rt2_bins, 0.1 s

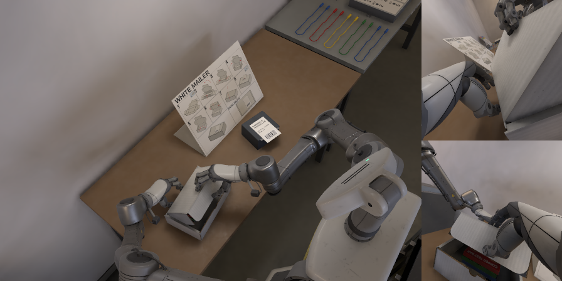R 533 -16 160, 35 49 -80, 83 23 50, 49, tips 13 18 134, 26 83 135, 7 83 135, -11 44 71. L 659 29 54, -17 -35 -92, -16 93 -33, 48, tips 13 -19 134, 26 -83 135, 7 -84 135, -11 -44 71. Base. Camera 96 428 1376, 37 -43 -82, -81 -58 -7

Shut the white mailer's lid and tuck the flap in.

0 126 128 124 129 120 128 255 129 138 123 127 123 126 127 123 126 128 128 128 128 128 128 128 128 128 136 128 128 128 128 128 128 128 128 128 128 128 128 128 128 128
